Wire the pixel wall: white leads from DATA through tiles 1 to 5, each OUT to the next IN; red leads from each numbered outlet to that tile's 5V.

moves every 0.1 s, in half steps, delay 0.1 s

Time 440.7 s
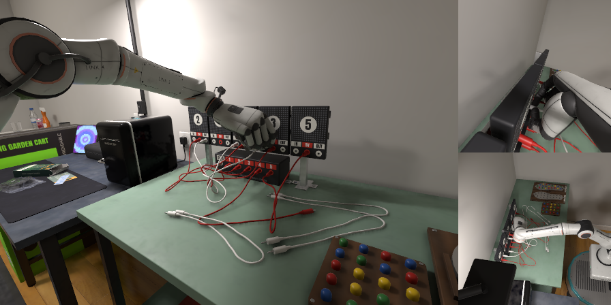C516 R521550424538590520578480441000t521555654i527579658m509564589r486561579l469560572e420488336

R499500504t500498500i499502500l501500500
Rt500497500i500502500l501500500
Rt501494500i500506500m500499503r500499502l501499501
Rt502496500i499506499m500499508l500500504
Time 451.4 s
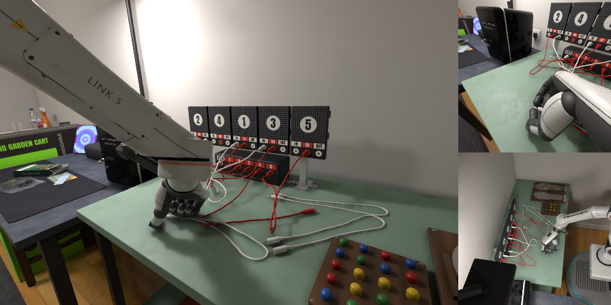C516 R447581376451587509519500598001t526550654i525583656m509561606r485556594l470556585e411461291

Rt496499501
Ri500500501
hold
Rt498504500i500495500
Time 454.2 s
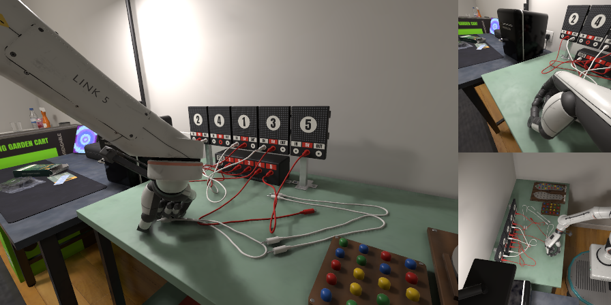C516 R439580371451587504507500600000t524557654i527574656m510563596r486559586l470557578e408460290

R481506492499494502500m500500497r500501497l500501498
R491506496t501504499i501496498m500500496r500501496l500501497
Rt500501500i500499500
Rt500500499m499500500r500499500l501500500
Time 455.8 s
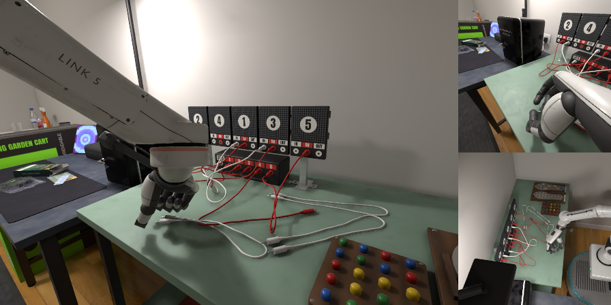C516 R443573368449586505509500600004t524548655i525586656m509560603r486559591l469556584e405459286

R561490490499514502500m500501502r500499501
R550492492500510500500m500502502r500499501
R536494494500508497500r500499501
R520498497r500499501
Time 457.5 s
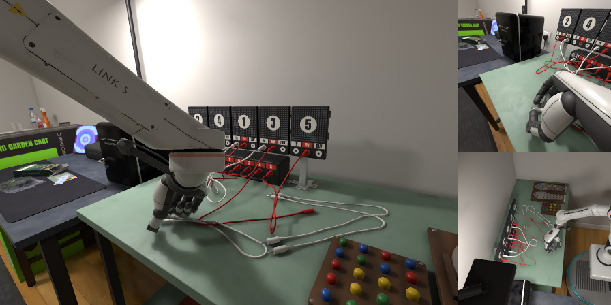C516 R447577368450586502504500600006t524547655i525587656m509562605r486557593l470556585e411461290

R495520504
R500514507
R503510512
R507508510i499501502
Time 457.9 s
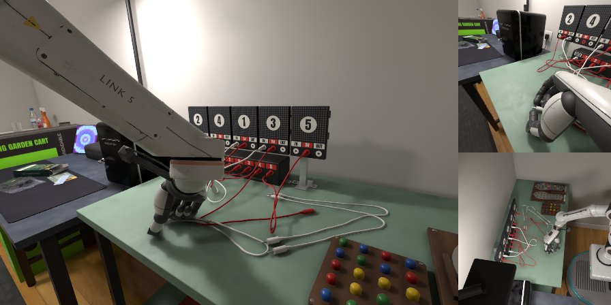C516 R446580370450587502504500600005t524547655i526585655m509562605r486557593l470556585e413462292

R513508507r499500501
R516508502
R517508500i498503503
R514508500
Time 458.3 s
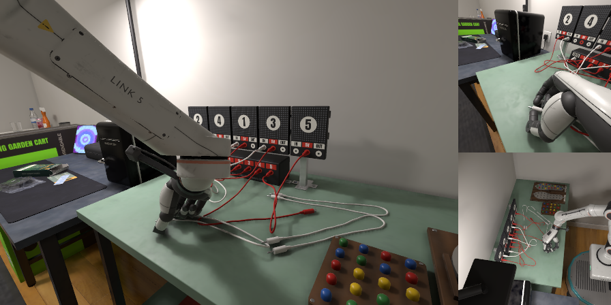C516 R449580371450587502503499600004t524547655i526584655m509562606r486557594l470556585e415462293

R510508500i498503503
Ri499503502
hold
Rr501500500
hold
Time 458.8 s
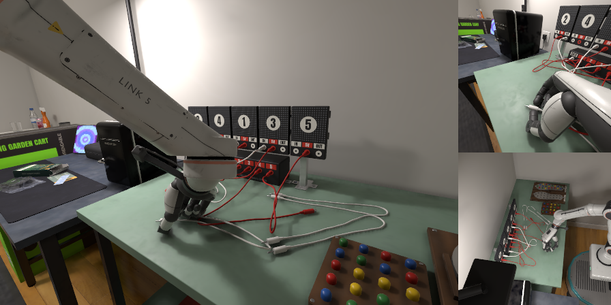C516 R451580371450587503503499600005t524547655i525585657m509562606r485557594l470556585e417463293

hold
R499508502497500500500
hold
R500510500497498500500i499503500
R502510501
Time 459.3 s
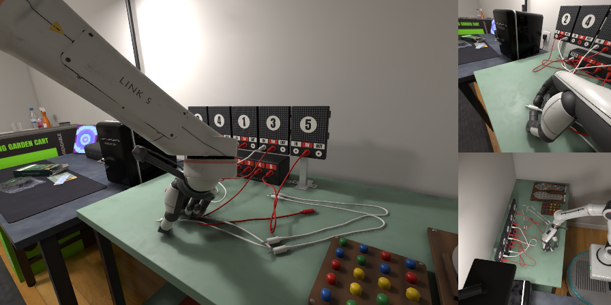C516 R451580371451587502503499600005t524547655i525585657m509562606r486557594l470556585e417463294

hold
Rr499500500
hold
hold
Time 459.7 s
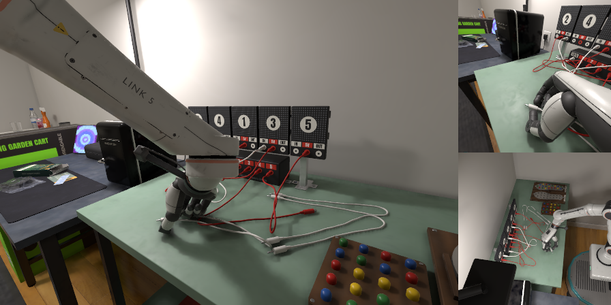C516 R452580371451587502502499600005t525548654i525586656m509562606r486557594l470556585e418463294

Rt500504500i500497501
Rt499505500i500496501
hold
Rt499503500i500495500
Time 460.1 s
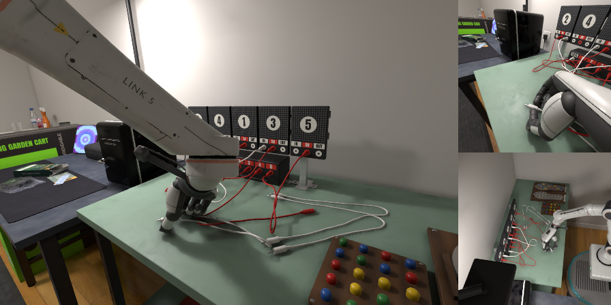C516 R452580371451587502502499600000t525551654i526583657m509562606r486557594l470556585e418463294

Rt500502500i501495500
Rt500503500i501495500
Rt500501499i500497498m499500499l500500499
R496510499t500505498i500494497m500500496r500501496l500500496
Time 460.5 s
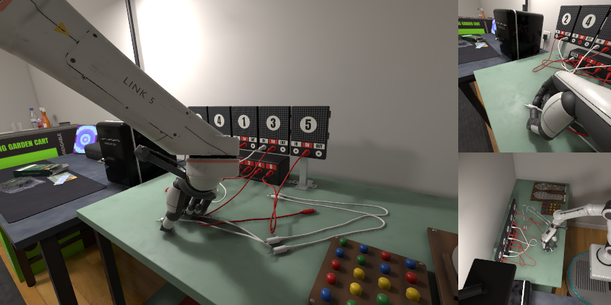C516 R452580371451587502502499600000t525553655i526580657m509562606r486557594l470556585e418463294

Rt501508496i501491495m500499495r500500496l501500496
Rm500500495r500500496l501501496
Rt501507497i501494497m500500495r500500496l501501496
Ri501493497m500500496r500501496
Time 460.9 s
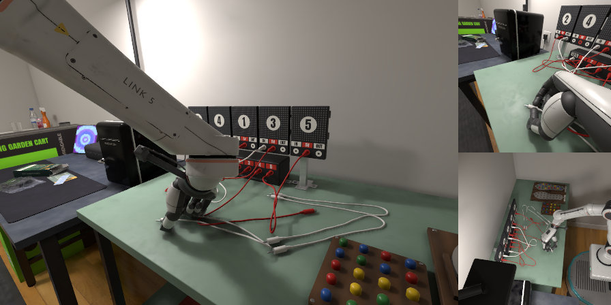C516 R452580372451587502502499600000t524553654i526579656m509562600r486557589l470556580e418463294

Rt501508497m500500496r500501496l501501497
Rm500500496r500501496l500501497
hold
Rm500500496r500501496l500501497
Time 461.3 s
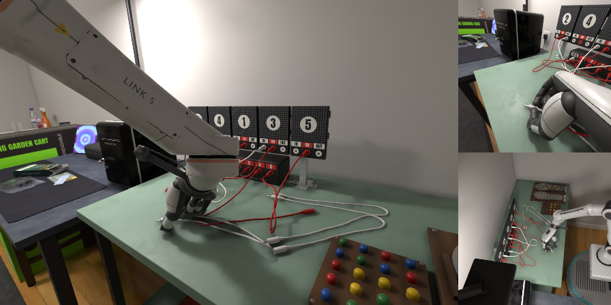C516 R452580372451587502502499600000t525553654i526579656m509562595r486558585l470558577e418463294

Rm500500496r500501496l500501497
hold
Rm500502498r499502498l500501498
hold
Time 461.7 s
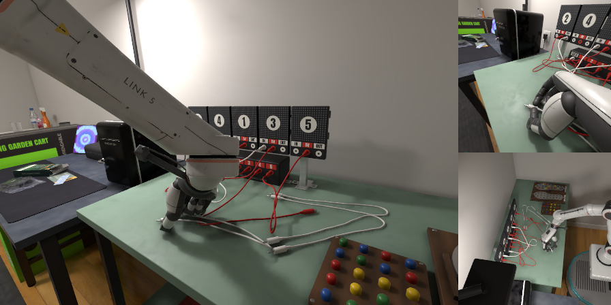C516 R452581371450587501502500600000t525554654i526579656m509562590r486559580l469559573e418463294

hold
hold
hold
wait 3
R497506498
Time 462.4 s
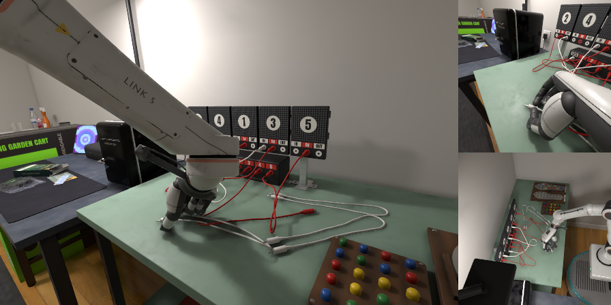C516 R452581371450587501502500600000t525554654i526579656m509564590r485560580l469560572e418463294

R497500498
R497490498
R497476498
R497460500500504500500t501505498i501495498m500500499r500501499
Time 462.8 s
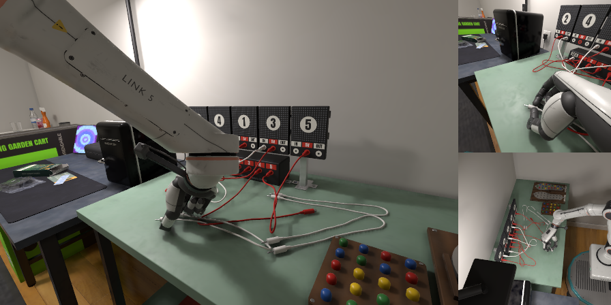C516 R452579371450587501502500600000t524554654i526579656m509564590r485560580l469560572e417463294

R499448502501508498500t501503499i501497499
R505446503506522495500m500500501r500500501l501499501
R511450508509536491500
R518458513510546490500t500504498i500496498
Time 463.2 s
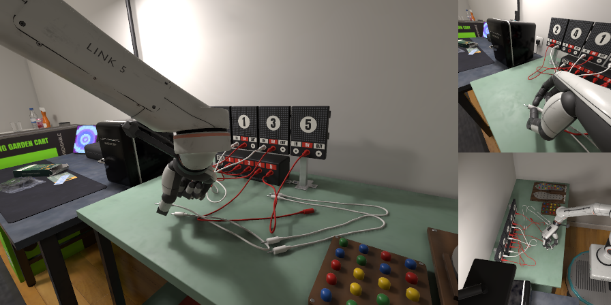C516 R453568372453588509514497599000t525553655i526579657m509564589r486561580l469559573e409460288

R522464518511552488500i500495497
R525466520512554487500t500506497i501494497m500500499r500501499
R527466524512554487500l500501499
R530466527513556489500t501507496i502493496
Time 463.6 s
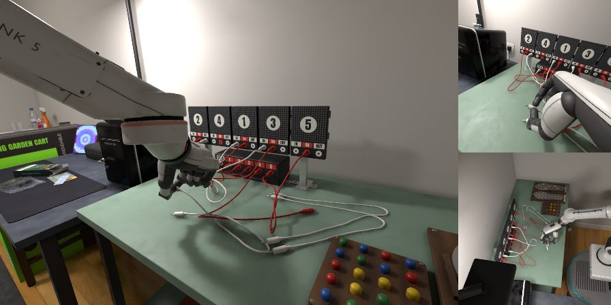C516 R459560378469589532550487586000t524553655i526579657m509564590r486561580l469559573e394457278

R533468529513556489500t501508496i501492496
R535470530509554491500
R534472532506554495500
R534474534507556497500
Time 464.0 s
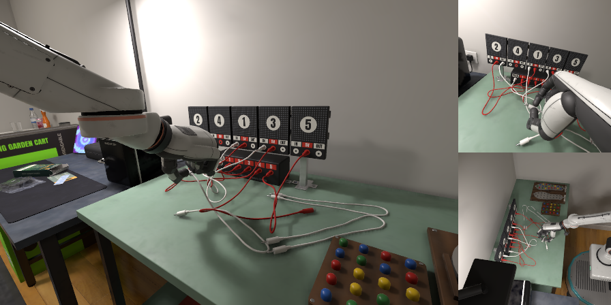C516 R467553384487588546575478562000t525553655i526579657m509564589r486561580l468560572e384457271

R536476536506556499500
R536478536503554502500
R538480537503554507500
R536486538500556510500
